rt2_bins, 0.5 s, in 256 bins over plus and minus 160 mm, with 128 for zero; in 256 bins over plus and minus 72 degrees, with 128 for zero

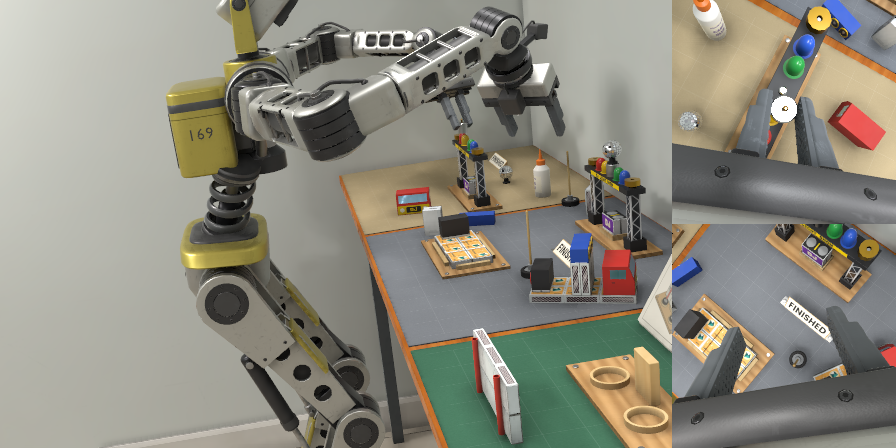R 486 -333 245, 37 44 -82, 77 -64 0, 71. L 476 172 170, 15 -56 -82, -97 -26 0, 21. Base. Camera 73 -1685 542, 5 96 -29, 99 -9 -14

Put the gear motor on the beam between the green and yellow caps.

0 128 128 128 128 128 128 91 132 112 112 128 128 128 213 128 128 128
